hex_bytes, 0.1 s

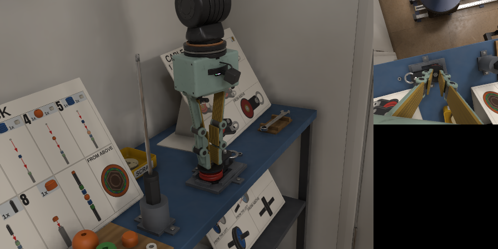R 25 426 841, 0 100 0, -81 0 -59, 20. Camera 495, -3 38 92, 100 7 0

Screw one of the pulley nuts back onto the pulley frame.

8008008007FF80161AE2A
